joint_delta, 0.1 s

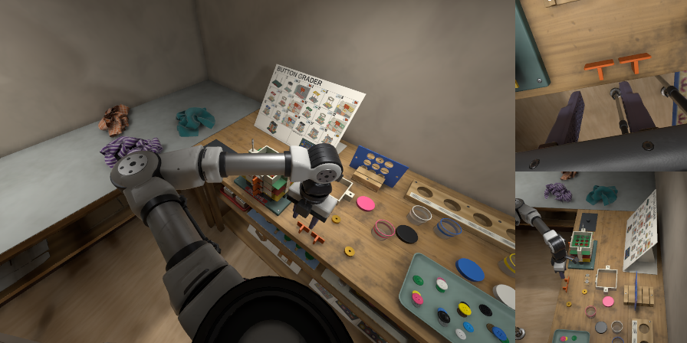R joints -57 91 86 138 86 92 -51, 554 -70 85, 0 0 -100, -51 -86 0, 42. Torso joints 602. Base. Head 10 47. Camera 249 13 593, 67 11 -73, 17 -99 0

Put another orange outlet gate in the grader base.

R500490529502528488519500 B500500500 E501500
